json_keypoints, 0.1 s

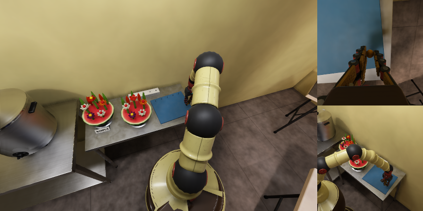R 444 -488 76, 1 -1 -100, -36 -93 0, 18. Camera 36 138 983, 47 -36 -81, -60 -80 0
{"arm": {"points": [443.3, -487.7, 196.2, 451.2, -470.8, 76.2, 437.5, -506.2, 76.3]}}

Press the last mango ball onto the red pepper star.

{"arm": {"points": [465.9, -447.9, 227.6, 470.1, -438.9, 107.6, 461.9, -457.2, 107.6]}}
